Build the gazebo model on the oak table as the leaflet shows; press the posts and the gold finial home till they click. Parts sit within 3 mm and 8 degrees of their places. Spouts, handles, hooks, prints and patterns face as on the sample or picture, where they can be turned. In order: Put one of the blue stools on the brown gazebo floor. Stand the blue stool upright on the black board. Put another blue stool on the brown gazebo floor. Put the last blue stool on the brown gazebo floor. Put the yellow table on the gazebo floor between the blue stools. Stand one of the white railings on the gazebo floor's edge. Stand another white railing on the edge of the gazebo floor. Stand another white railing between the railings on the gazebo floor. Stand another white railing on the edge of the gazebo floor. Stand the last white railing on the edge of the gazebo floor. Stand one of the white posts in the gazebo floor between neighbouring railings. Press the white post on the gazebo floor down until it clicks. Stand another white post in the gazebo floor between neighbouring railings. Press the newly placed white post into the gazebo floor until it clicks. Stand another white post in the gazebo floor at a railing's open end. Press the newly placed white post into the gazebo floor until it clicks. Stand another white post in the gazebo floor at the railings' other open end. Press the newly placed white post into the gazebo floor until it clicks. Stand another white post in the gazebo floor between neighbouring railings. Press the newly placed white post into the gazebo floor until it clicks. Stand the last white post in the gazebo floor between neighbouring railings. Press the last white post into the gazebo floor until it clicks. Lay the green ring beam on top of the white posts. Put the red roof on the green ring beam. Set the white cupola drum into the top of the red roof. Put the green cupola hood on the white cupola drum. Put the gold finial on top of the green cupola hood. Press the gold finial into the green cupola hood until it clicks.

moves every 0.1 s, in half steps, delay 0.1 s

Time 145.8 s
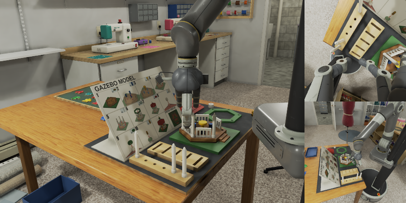C520 R527588449499600496514504599021t500477675i530625657m500521678r470624657e591451419

R449504429504500499500
R460510447502500501500
R477520471502500501500
R490524488
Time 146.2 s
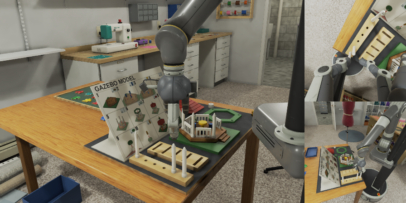C520 R516590435500600500514500599023t500475676i530625657m500522678r470625657e585452413

R499516498
hold
hold
hold
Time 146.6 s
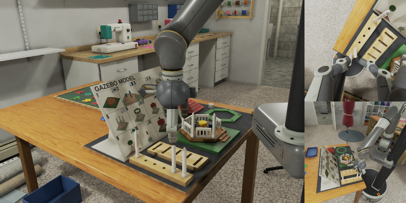C520 R516592434500600500515500599023t500475676i530625657m500522678r470625657e582453413

R499508502
R501518502
R500526500
R500530500
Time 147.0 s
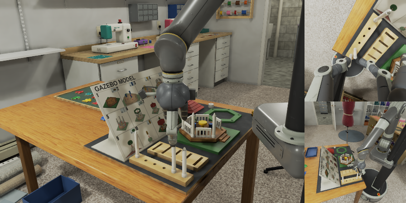C520 R516595434500600500515500599024t500475676i530625657m500522678r470625657e581454413

R500530500
R502528499
R502524499
R500518500
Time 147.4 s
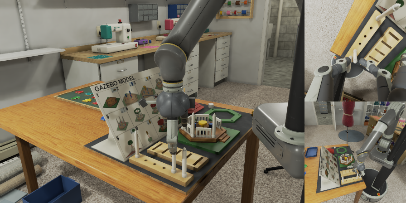C520 R516601434500600500514500599024t500475676i530625657m500522678r470625657e576456414

R500510500
hold
hold
Rt500504500m500496500
Rt500505500
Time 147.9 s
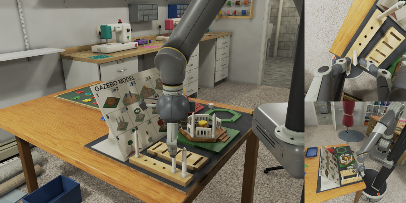C520 R516603434500600500515500599023t500475676i530625657m500522678r470625657e574457414

Rt500505500m500495500
Rt500505500m500495500
Rt500505500m500495500
Rt500505500m500495500
